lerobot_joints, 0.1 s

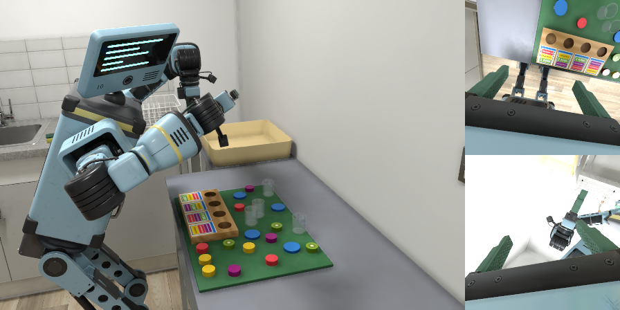R joints 50 98 0 118 -8 47 -92, 405 -270 433, 34 94 -11, -80 22 -55, 110. L joints 148 13 -84 99 -56 98 -90, 366 -4 327, 0 0 -100, 0 -100 0, 110. Torso joints 414. Base. Camera 170 -1415 717, 22 91 -35, 97 -25 -4
{"right_j1.pos": 50.1, "right_j2.pos": 98.2, "right_j3.pos": 0.4, "right_j4.pos": 118.0, "right_j5.pos": -8.4, "right_j6.pos": 47.2, "right_j7.pos": -91.9, "right_grip.pos": 100, "left_j1.pos": 148.4, "left_j2.pos": 13.1, "left_j3.pos": -83.7, "left_j4.pos": 98.6, "left_j5.pos": -56.3, "left_j6.pos": 97.6, "left_j7.pos": -90.4, "left_grip.pos": 100, "t1.pos": 414.4, "forward.pos": 0.0, "left.pos": 0.0, "turn_left.pos": 0.0}

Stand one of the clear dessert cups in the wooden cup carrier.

{"right_j1.pos": 53.8, "right_j2.pos": 93.3, "right_j3.pos": -6.1, "right_j4.pos": 115.3, "right_j5.pos": 0.1, "right_j6.pos": 35.0, "right_j7.pos": -82.1, "right_grip.pos": 100, "left_j1.pos": 148.4, "left_j2.pos": 13.1, "left_j3.pos": -83.7, "left_j4.pos": 98.5, "left_j5.pos": -56.3, "left_j6.pos": 97.6, "left_j7.pos": -90.4, "left_grip.pos": 100, "t1.pos": 414.3, "forward.pos": -0.1, "left.pos": 0.1, "turn_left.pos": 0.0}
